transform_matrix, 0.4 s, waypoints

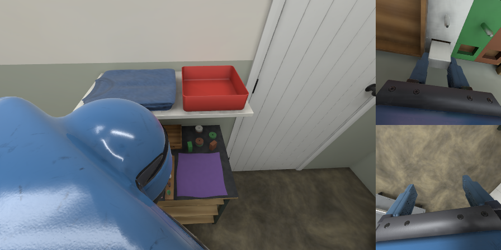R 516 -396 -7, 0 0 -100, 0 100 0, 94. L 305 761 76, 17 24 -95, -81 59 0, 39. Head 52 46. Camera 81 64 776, 43 55 -72, 78 -62 0
right matrix: -1.000 0.000 -0.001 0.516 0.000 1.000 0.000 -0.396 0.001 0.000 -1.000 -0.007; gripper: 0.094
left matrix: -0.561 -0.809 0.174 0.305 -0.772 0.588 0.241 0.761 -0.297 0.001 -0.955 0.076; gripper: 0.039
head: 0.899 0.798

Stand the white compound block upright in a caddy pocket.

right matrix: -1.000 0.000 0.000 0.516 0.000 1.000 0.000 -0.396 0.000 0.000 -1.000 -0.007
left matrix: -0.561 -0.809 0.174 0.305 -0.772 0.587 0.242 0.761 -0.298 0.001 -0.955 0.074; gripper: 0.032
head: 0.896 0.800
